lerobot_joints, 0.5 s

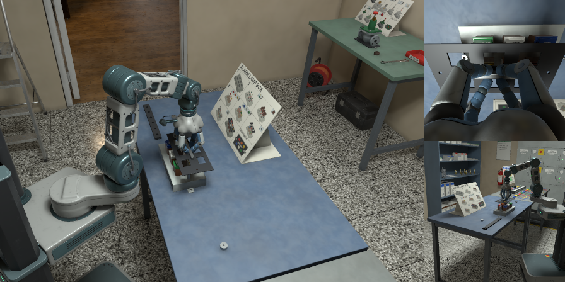R joints 38 -39 4 117 0 59 -14, 510 -98 137, 0 0 -100, 97 25 0, 16, tips 0 -17 156, 17 0 156, 0 18 156, -18 0 156. Torso joints 594. Base. Camera -320 -921 1045, 61 52 -60, 67 -75 3
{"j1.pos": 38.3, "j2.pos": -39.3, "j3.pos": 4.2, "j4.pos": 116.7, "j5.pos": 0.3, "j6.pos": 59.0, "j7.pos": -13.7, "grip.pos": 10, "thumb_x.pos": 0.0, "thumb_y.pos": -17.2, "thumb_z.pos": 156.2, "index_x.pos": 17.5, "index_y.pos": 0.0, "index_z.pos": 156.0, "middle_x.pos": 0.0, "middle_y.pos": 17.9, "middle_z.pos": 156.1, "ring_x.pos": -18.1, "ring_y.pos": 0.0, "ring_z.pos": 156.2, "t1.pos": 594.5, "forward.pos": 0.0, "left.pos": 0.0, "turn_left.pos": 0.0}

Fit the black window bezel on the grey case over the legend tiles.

{"j1.pos": 33.3, "j2.pos": -40.4, "j3.pos": 5.1, "j4.pos": 117.2, "j5.pos": -0.6, "j6.pos": 57.8, "j7.pos": -7.5, "grip.pos": 1, "thumb_x.pos": 0.0, "thumb_y.pos": -3.1, "thumb_z.pos": 148.9, "index_x.pos": -5.2, "index_y.pos": 0.0, "index_z.pos": 142.3, "middle_x.pos": 0.0, "middle_y.pos": -5.8, "middle_z.pos": 142.2, "ring_x.pos": 5.6, "ring_y.pos": 0.0, "ring_z.pos": 142.3, "t1.pos": 594.6, "forward.pos": 0.0, "left.pos": 0.0, "turn_left.pos": 0.0}
